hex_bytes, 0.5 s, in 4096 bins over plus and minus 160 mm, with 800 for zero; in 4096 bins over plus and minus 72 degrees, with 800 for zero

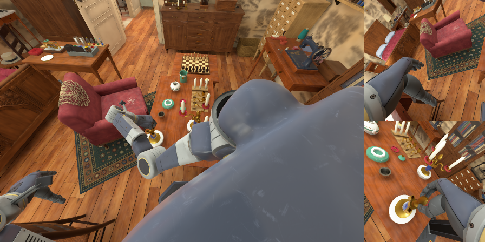R -205 664 383, 0 100 0, 93 0 36, 20, tips 16 29 124, 24 64 125, 6 65 126, -10 42 56, -22 41 51. L -443 487 34, 0 100 0, 71 0 -71, 96, tips 15 12 123, 21 -106 124, 4 -106 125, -13 -107 122, -28 -104 102. Base. Head -45 57. Camera 872, 0 84 54, 100 0 0

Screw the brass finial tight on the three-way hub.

7F380480C8087FD2D2B257FA78C81080A85F80C80085E8118008008008008008007F98067FF800800800000800800800800800800800800800800800800800800800800800800800800
